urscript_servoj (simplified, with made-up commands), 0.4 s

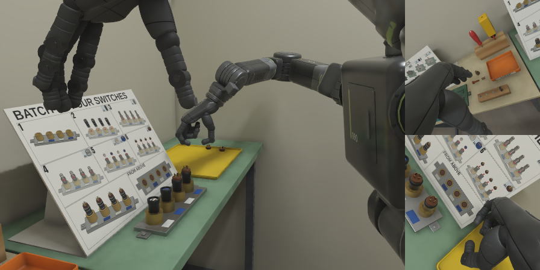R joints 120 65 -110 125 69 -60 53, 468 -225 104, 0 0 -100, 97 25 0, 17, tips 17 24 107, 17 70 108, 6 43 74, -10 40 66, -21 39 59. L joints 109 71 -56 107 85 -102 33, 439 370 311, 0 0 -100, -100 0 0, 96, tips 15 12 123, 21 -106 124, 4 -106 125, -13 -107 122, -28 -104 102. Torso joints 213. Base. Camera 325 672 343, 13 -97 -22, -99 -13 -2
right: servoj([2.0858, 1.1328, -1.9148, 2.1788, 1.2111, -1.0442, 0.9220])
right: rq_move(209)
right: set_thumb([0.017, 0.024, 0.107])
right: set_index([0.017, 0.070, 0.108])
right: set_middle([0.006, 0.043, 0.074])
right: set_ring([-0.010, 0.040, 0.066])
right: set_little([-0.021, 0.039, 0.059])
left: servoj([1.9007, 1.2426, -0.9836, 1.8610, 1.4882, -1.7729, 0.5715])
left: rq_move(0)
left: set_thumb([0.015, 0.012, 0.123])
left: set_index([0.021, -0.106, 0.124])
left: set_middle([0.004, -0.106, 0.125])
left: set_ring([-0.013, -0.107, 0.122])
left: set_little([-0.028, -0.104, 0.102])
set_torso([0.213])
set_base([0.000, 0.000, 0.0000])

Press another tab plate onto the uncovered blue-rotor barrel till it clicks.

right: servoj([2.0934, 1.4244, -1.8892, 2.1589, 1.2767, -1.0686, 0.6654])
right: set_ring([-0.010, 0.040, 0.065])
set_base([0.000, 0.000, 0.0004])
